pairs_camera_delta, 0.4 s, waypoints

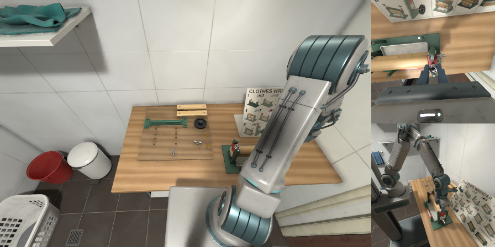R 501 94 711, 0 62 79, 100 -1 0, 19. Base. Camera 1567, 0 -62 -78

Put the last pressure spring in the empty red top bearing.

position x=+0 y=+12 z=+16 grip=-19 | base forward=+0 left=+0 turn_left=+0.0
